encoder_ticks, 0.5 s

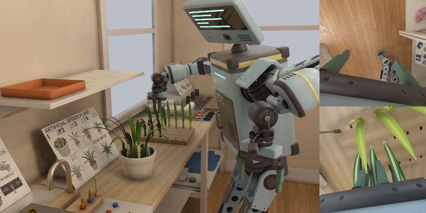R joints 101 91 -102 96 -90 76 122, 343 -587 164, 2 3 -100, -88 48 -1, 18. L joints 56 133 -73 136 97 -57 45, 137 524 227, -1 2 -100, 63 -78 -2, 110. Torso joints 504. Base. Camera 517 1375 686, -9 -97 -24, -99 10 -2
3192,3088,883,3136,1027,2912,3441,18,2683,3561,1221,3600,3156,1395,2563,110,504,0,0,2048

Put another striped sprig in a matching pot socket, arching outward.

3198,3092,894,3140,1027,2928,3441,8,2683,3561,1220,3600,3156,1395,2563,110,504,0,0,2048
